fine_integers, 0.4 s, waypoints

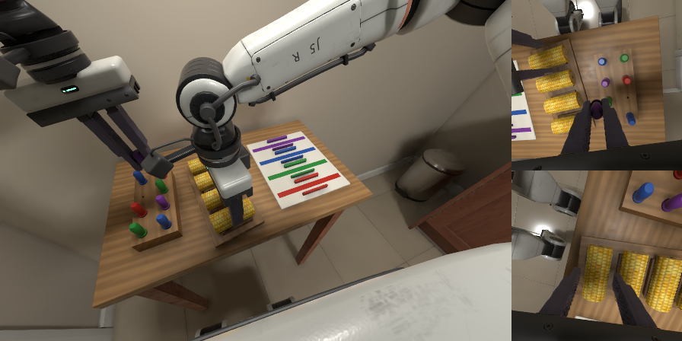R 351 -21 70, 0 0 -100, 97 23 0, 56. L 442 127 172, -3 -13 -99, -11 99 -13, 18. Base. Head -16 49. Camera 145 -21 422, 64 -18 -75, -27 -96 0
35109,-2088,7002,-19442,-24646,17,5594,44241,12683,17200,1638,-30979,2035,1804,0,0,0,-2716,8480

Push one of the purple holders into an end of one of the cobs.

35131,-2006,3973,-19441,-24639,-14,5594,44245,12689,17203,1638,-30977,2036,1519,0,0,-2,-2707,8480
